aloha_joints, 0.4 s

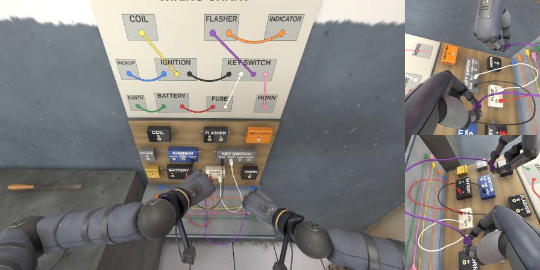R joints 37 68 -78 133 -15 -38 38, 442 -170 191, 63 -8 -77, 45 85 28, 1, tips 16 35 125, 16 57 126, 7 45 64, -10 42 57, -22 41 51. L joints 47 33 -74 135 5 -74 19, 447 5 274, 62 8 -78, -42 87 -25, 1, tips 16 -36 124, 16 -58 126, 6 -45 64, -10 -42 57, -22 -41 52. Torso joints 819. Base. Head 0 39. Camera 136 -1 742, 78 -1 -62, -1 -100 0
[0.824, 0.573, -1.294, 2.355, 0.082, -1.288, 0.334, 0.01, 0.016, -0.036, 0.124, 0.016, -0.058, 0.126, 0.006, -0.045, 0.064, -0.010, -0.042, 0.057, -0.022, -0.041, 0.052, 0.640, 1.183, -1.368, 2.328, -0.258, -0.667, 0.660, 0.01, 0.016, 0.035, 0.125, 0.016, 0.057, 0.126, 0.007, 0.045, 0.064, -0.010, 0.042, 0.057, -0.022, 0.041, 0.051, 0.819, 0.000, 0.000, 0.000, -0.008, 0.672]

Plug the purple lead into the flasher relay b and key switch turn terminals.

[1.027, 0.621, -1.239, 2.157, 0.476, -0.880, 0.091, 0.00, 0.017, -0.051, 0.119, 0.018, -0.043, 0.120, 0.006, -0.045, 0.063, -0.010, -0.043, 0.056, -0.022, -0.042, 0.051, 0.948, 1.179, -1.490, 2.104, 0.055, -0.216, 0.431, 0.01, 0.018, 0.052, 0.120, 0.019, 0.040, 0.120, 0.007, 0.045, 0.064, -0.010, 0.043, 0.056, -0.022, 0.041, 0.051, 0.819, 0.000, 0.000, 0.000, -0.008, 0.673]
